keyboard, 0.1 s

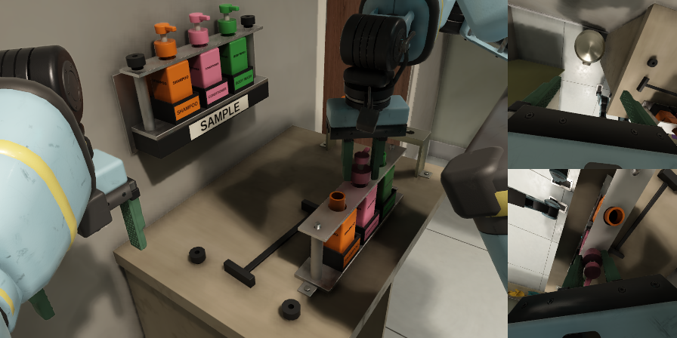R 151 377 571, 0 100 0, -100 0 0, 33. L -195 330 330, 0 100 0, 61 0 79, 110. Base. Camera 1309, -3 54 84, 100 6 0

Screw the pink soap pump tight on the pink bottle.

R> q11 x6
